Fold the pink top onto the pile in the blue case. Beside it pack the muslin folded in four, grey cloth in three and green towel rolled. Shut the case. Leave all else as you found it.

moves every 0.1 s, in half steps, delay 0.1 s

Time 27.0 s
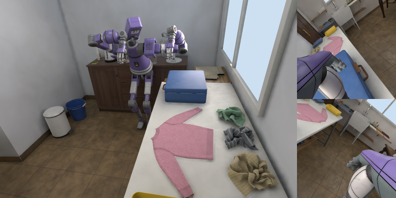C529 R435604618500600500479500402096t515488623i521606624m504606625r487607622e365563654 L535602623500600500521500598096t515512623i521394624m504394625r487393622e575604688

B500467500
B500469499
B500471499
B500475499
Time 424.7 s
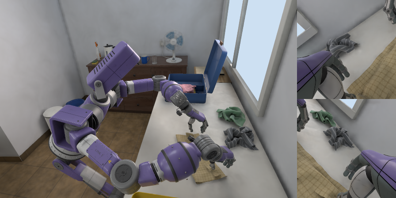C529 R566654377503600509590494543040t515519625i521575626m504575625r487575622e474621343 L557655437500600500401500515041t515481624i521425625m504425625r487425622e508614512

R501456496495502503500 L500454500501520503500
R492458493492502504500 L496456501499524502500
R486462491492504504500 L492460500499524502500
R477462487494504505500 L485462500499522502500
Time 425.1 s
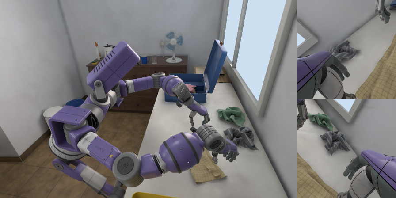C529 R565645376500600505591497541040t515520625i521575626m504575625r487575622e474616344 L557646437498600501404498529041t515481624i521425625m504425625r487425622e508611514

R470466482494502505500 L479464500501522503500e493476515
R461468477495502503500 L470466501501522503500e493480515
R453474477495502503500 L465470499501522503500e493488515
R454482479495502503500 L468478501499518502500e494492513
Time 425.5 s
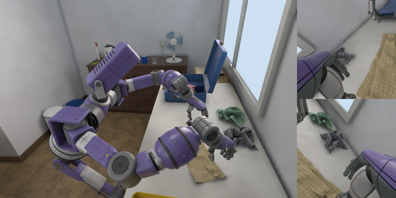C529 R558638372499600501592501539040t515520625i521575626m504575625r487575622e470613338 L551638437497600502410497544041t515481624i521425625m504425625r487425622e506607517

R463488484497502503500 L477484501500512500500
R482494492 L487494502
R494498498
hold
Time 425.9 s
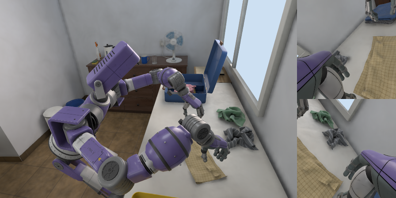C529 R552636369497600499592503538040t515520625i521575626m504575625r487575622e467612335 L547635437497600502414497550041t515481624i521425625m504425625r487425622e506606519

hold
R501506503500502500500t500498500i500502500m500502500r500502500 L499506496500494500500t500502500i500498500m500497500r500497500
R503514505t500492500i500507500m500508500r500508500 L500514494500488500500t500508500i500492500m500492500r500492500
R505522506499504502500t500491500i500508500m500508500r500509500 L500520492499484502500t500511500i500489500m500489500r500489500
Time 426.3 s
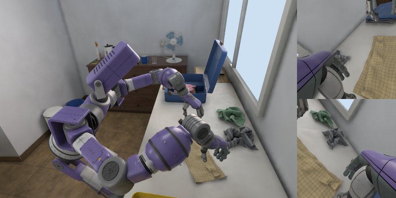C529 R552637370497600499593503538046t515517625i521577626m504578625r487578622e467613335 L547637437497600502412497547047t515484624i521422626m504422625r487421622e506606518

R506524508499506502500m500506500 L499524491499480502500
R508524509500506500500 L499524491500478500500
R506524508500504500500 L499524491500478500500
R506524508500504500500 L499524489500478500500
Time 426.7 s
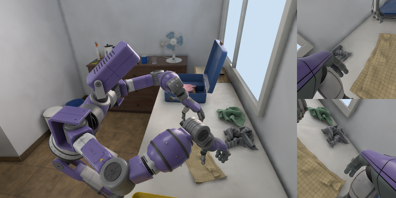C529 R553642371496600499594504534058t515511625i521583626m504583625r487584622e467615336 L547642435496600501406496533063t515492624i521414625m504414625r487413622e507608515

R505524510500506500500 L501526490500478500500
R505526510500506500500 L500526492502478501500
R506526508498506499500 L499526491502478501500
R506526508 L499524489500478500500
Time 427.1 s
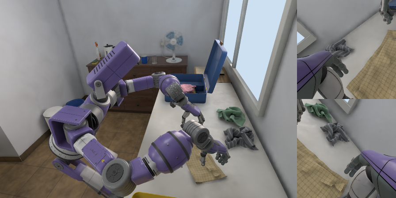C529 R554647373496600499595504530058t515510625i521583626m504583625r487584622e468617337 L547647433495600501402495518063t515492624i521414625m504414625r487413622e509610510

R505524510500504500500 L499524489500478500500
R505524510500506500500 L500524492500478500500
R506524508500506500500 L500524492500478500500
R506526508500506500500e503504503 L499526491500476500500e505504476
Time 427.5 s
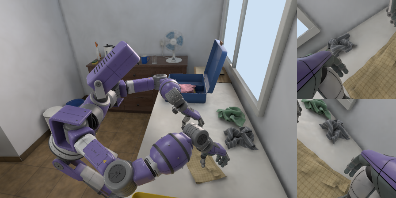C529 R556652375496600499596504527058t515510625i521583626m504583625r487584622e469620338 L547652431495600500400495501063t515492624i521414625m504414625r487413622e510612506

R506524508500506500500 L499526489500478500500
R506522508500504500500 L499524489500478500500
R506524508499504502500 L499524491500478500500
R504522508499504502500 L500520494500482500500
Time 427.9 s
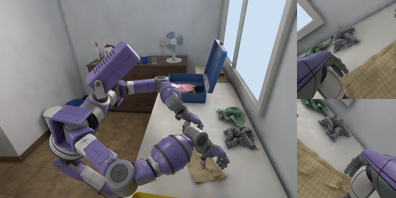C529 R557657377495600499597505523058t515510625i521583626m504583625r487584622e470621339 L547657429495600499401495485063t515492624i521414625m504414625r487413622e511614500

R503516505500504500500 L500514494500488500500
R501508503 L501508498
L501502498500498500500
L500500500
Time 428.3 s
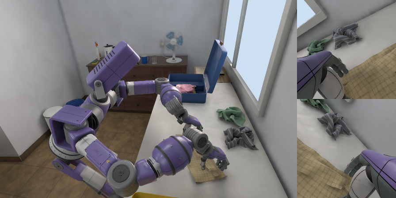C529 R557659378495600499598505521058t515510625i521583626m504583625r487584622e470622339 L547659428495600499402495479063t515492624i521414625m504414625r487413622e512615498

hold
R500502500 L500502500
R500510500 L500510500
R502518501 L499520502
R502524501 L499524502
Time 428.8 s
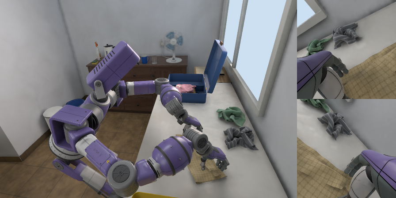C529 R557661378495600499598505521058t515510625i521583626m504583625r487584622e470622339 L547661428495600499402495479063t515492624i521414625m504414625r487413622e512616498

R500524500 L499524502
R501516498 L500516500
hold
R500500500
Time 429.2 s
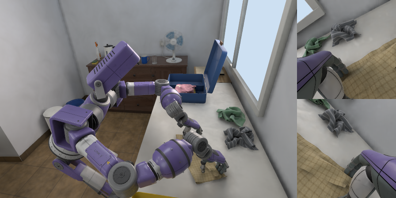C529 R558664378495600499598505521058t515510625i521583626m504583625r487584622e470624340 L547664428495600499402495479063t515492624i521414625m504414625r487413622e511618499

Lm501500500
hold
R500502500 L500502500
R500504500 L500504500
R500504500 L500504500502498501500m500499500
R500506500i500500499
L500504500500500500500
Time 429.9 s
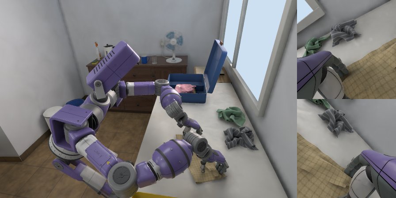C529 R557665378496600499598504521058t515510625i521583626m504583625r487584622e470625340 L547665428496600499402496478064t515493624i521414625m504414625r487413622e512618498

hold
Lm500500501
hold
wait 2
L500506500501500498500m499499500
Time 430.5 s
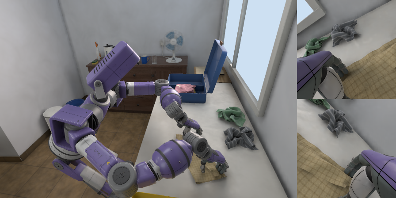C529 R558665378496600499598504521058t515510625i521583625m504583625r487584622e470625340 L547665428496600499402496479064t515493624i521414625m504414625r487413622e511618498

Rm500501501
L500504500
hold
Lm500499501
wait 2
R500506500t500495500i500506501m500507501r500505500 Lt500505500i500495500m500493500r500494500
R504506501t500489500i500511501m500515501r500511500 L504504501t500511500i500489500m500486500r500489500
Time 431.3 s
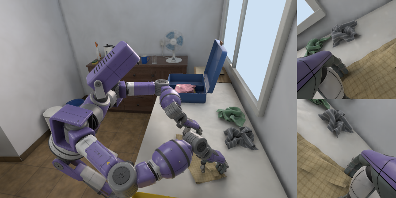C529 R558665378496600499598504521060t515509625i521585625m504584625r487585622e469625340 L547665428498600499402498479066t515494624i521413626m504413625r487412622e511618498

R506506500t500488500i500512500m500519500r500512500 L506504502m500484500
R506508500m500518499 L508506502i500495500m500488500
R506508502m500512499 L508506502t500501500m500493500
R508506502 L508504502
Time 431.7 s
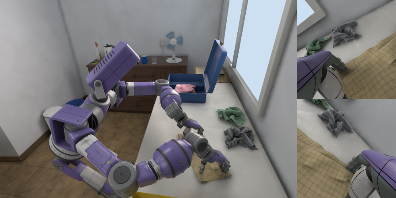C529 R559665378496600499598504521088t515497625i521596625m504603624r487597622e470625340 L548665429498600499402498479088t515503624i521403626m504398625r487403622e511618498

R508506502i500499500r500499500 L508504502t500496501i500502500m501500500r500504500
R508506502t500506501i500496501m500496501r500496500 L508506502t500490501i500505500m500505500
R506506502t501512501i500493501m500492501 L506506502t500484501i500508501m500507501
R506506502t501516501i500491501m500491501 L504504501t500486500i500507501m500507501
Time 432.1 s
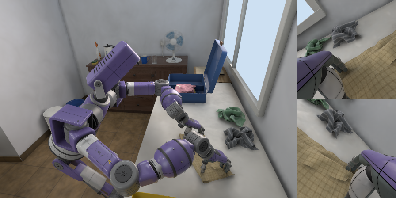C529 R560665378496600499598504521080t515503625i521593626m504602625r487594622e471625341 L549665429498600499402498479075t515494625i521408626m504400625r487406622e511618498

R504506501r500499500 Lt500494500r500503500
R502506501t500504500i500496500m500495501r500497500 L500506500t500514499i500494499m500503500r500497500
Rt500498499m500496500r500495500 Lt500516499i500491499m500501500r500496500
Rt500496499i500500499 Li500490498
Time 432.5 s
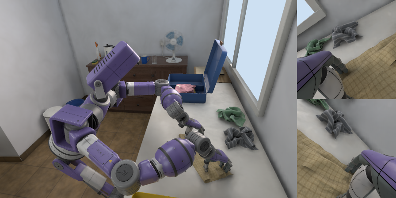C529 R561665378496600499598504521065t516512626i521587626m504596625r487590622e472625342 L549665429498600499402498479079t515498625i521405626m504403625r487404622e511618499

Rt499496499i500500499m500497500r500496500 Li500497499
Ri500498499m500497500r500496500 Lt500502500i500501500
Ri500498500m500496501r500496500 Lm500500501
Rr500497500
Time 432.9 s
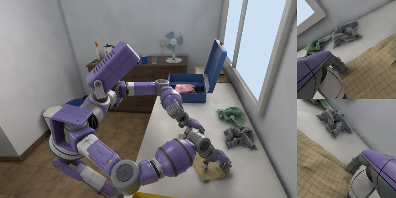C529 R561665378496600499598504521067t515508625i521586625m504594625r487586622e472625342 L549665429498600499402498479085t515503624i521403625m504403625r487403622e511618498

Rr500498500
hold
Rm500498500
R500506500501500498500 L500506500500500500500
R498504499502500494500 L500504500501500498500
R498504499r500499500
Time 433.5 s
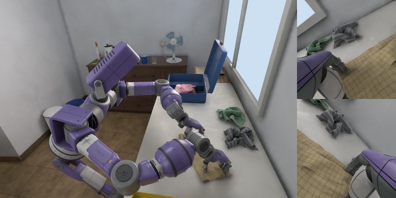C529 R561665378498600499598502521065t515508625i521585625m504591625r488584622e471625342 L549665429499600500402499479085t515503625i521403625m504403625r487403622e511618498

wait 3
R500504500 L500504500
hold
Lm501500500
hold
Lt500502500i500498500m500498500r500497500
R502504501t500497500i500503500m500501500r500503500 L502504501500500500500t500507499i500496500m500492499r500492500
R506504502500500500500t500491501i500509501m500506501r500511501 L504504501501500498500t500506499m500490499
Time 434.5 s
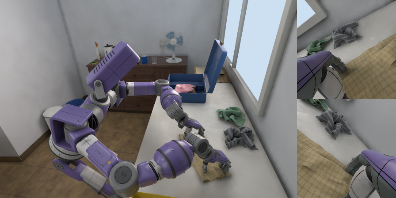C529 R561665378499600500598501521065t515508625i521585625m504591625r488583622e471625341 L549665429500600500402500479088t515505625i521402625m504402625r487401622e511618498

R508504502t500486500i500514500m500510500r500514500 Li500496500m500492500
R508504502t500487499m500509500r500513499 L506502502m500495500
R506504500t501491499i500510499m500508500r500509499 L506502502
R506502500t501494499i500507499 L506502502m500499500
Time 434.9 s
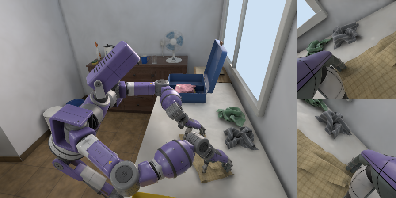C529 R562665379500600500598500521091t515493624i521599626m504600625r487598622e471625342 L550665429501600500402501479096t515510624i521397625m504393625r487396622e511619499

R508502500t500499500i500503500m500504501
R508504502t500502500i500498500m500502500 L502504501m500501500
R508504502t500504501i500497501m500499500r500497500
R506502502t500510502i500496501m500496500r500496500 Lm500502501
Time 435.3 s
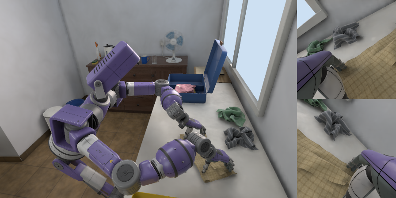C529 R563665379500600500598500521096t515491624i521602625m504604625r487602621e472625343 L550665429501600500402501479096t515510624i521397625m504394625r487396622e511619499

R506502502t500515503i500493502m500494501r500496500 Lt501501500
Rt500511502 Lm500502501
Rt500505501i500497501m500498500
Rt500499500i500501500r500499500 Lm499503500
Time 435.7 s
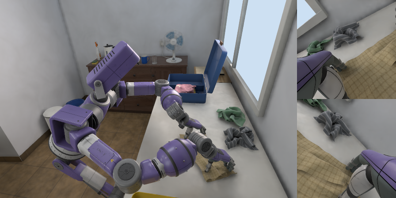C529 R564665379500600500598500521080t515503626i521597627m504598626r488597621e473625344 L551665429501600500402501479096t515511624i521397625m504394625r487396622e511619499

Rt500497500m500501500 Lt500497501i500501501m500502501r500503500
Rt500496499i500502499 Lt500491502i500505501m500503500r500505500
Rt500498499 Lt500485503i500508502m500505501r500505500
Ri500501500 Lt500489502m500506500r500505500
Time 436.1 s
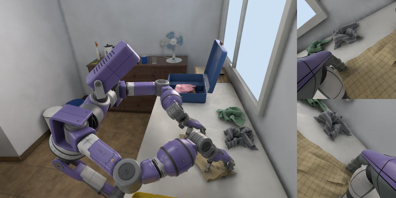C529 R564665379499600500598501521083t515500626i521597627m504599626r488597621e473625344 L550665429501600500402501479094t515507625i521400626m504396625r487399622e511619499

Rt500499500 L502504501t500495501i500503500m500504500r500504500
Rt500498500i500503499r500499500 Lt500499500i500500499
Lr500502500
Rt500498499m500501500 Lt500501500r500502500
